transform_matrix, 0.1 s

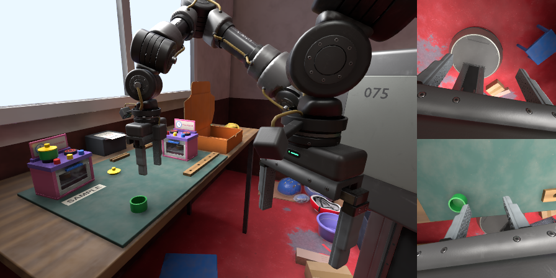R 433 -408 894, -1 0 -100, -73 -69 1, 56. L 314 -38 931, 0 0 -100, 0 -100 0, 110. Camera 537 125 1122, -44 -85 -28, -89 46 2
right matrix: 0.685 -0.728 -0.007 0.433 -0.728 -0.685 -0.005 -0.408 -0.002 0.009 -1.000 0.894; gripper: 0.056
left matrix: 1.000 0.001 0.001 0.314 0.001 -1.000 0.000 -0.038 0.001 0.000 -1.000 0.931; gripper: 0.110

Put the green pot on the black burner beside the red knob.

right matrix: 0.698 -0.716 0.004 0.467 -0.716 -0.698 0.001 -0.366 0.002 -0.003 -1.000 0.870
left matrix: 1.000 0.001 0.000 0.314 0.001 -1.000 0.000 -0.039 0.000 0.000 -1.000 0.931
